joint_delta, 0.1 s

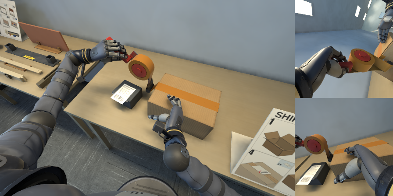R joints 8 18 -60 129 -44 -71 112, 433 23 149, 60 61 -52, 79 -56 25, 96, tips 15 -12 123, 21 105 125, 4 107 125, -13 107 121, -24 101 103. L joints 36 35 -13 68 136 -80 -110, 599 222 247, 46 -81 -36, 29 52 -80, 16, tips 14 -28 125, 22 -60 126, 3 -59 126, -13 -58 120, -28 -58 109. Torso joints 667. Base. Head 12 53. Camera 121 16 611, 59 12 -79, 20 -98 0

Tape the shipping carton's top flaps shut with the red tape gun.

R506491511512535482490500t499500500i500501499m500500500r493498500l494491504 L508503503511503508519485t500461482i498519492m501505498r501508496l503504499 T485 B500500500
